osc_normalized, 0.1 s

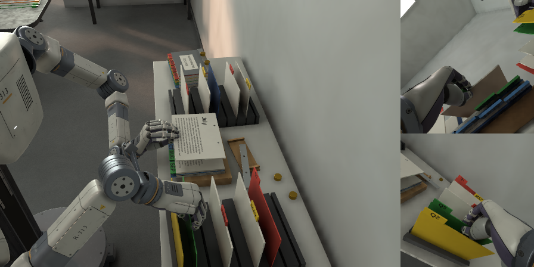R 605 -257 149, 17 4 -98, 96 21 18, 1, tips 15 38 125, 21 53 126, 4 53 125, -13 53 122, -28 53 109. L 539 67 107, 99 12 7, 5 19 -98, 0, tips 16 -40 124, 22 -54 126, 4 -52 125, -12 -50 121, -27 -52 109. Base. Camera 644 -739 818, -2 76 -65, 100 3 0

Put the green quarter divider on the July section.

[0.000, 0.000, 0.000, 0.000, 0.000, 0.000, 1.00, 0.016, 0.076, -0.054, -0.003, -0.042, -0.023, 0.000, -0.025, -0.014, 0.005, -0.007, -0.006, 0.000, 0.000, 0.000, 0.000, 0.000, 0.000, 0.000, 0.000, 0.000, 1.00, 0.000, 0.000, 0.000, 0.000, 0.000, 0.000, 0.000, 0.000, 0.000, 0.000, 0.000, 0.000, 0.000, 0.000, 0.000, 0.000, 0.000, 0.000]
